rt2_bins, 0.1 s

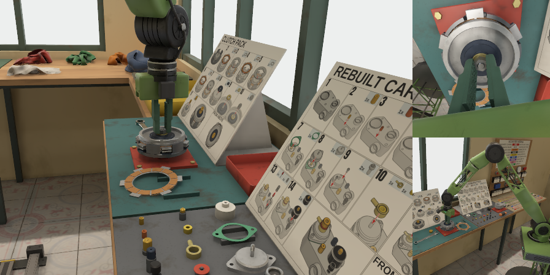R 808 80 869, 0 0 -100, 85 -52 0, 16. Base. Camera 185 -480 1154, 77 54 -33, 58 -81 4

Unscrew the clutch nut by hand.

0 128 128 128 128 127 149 255 128 128 128
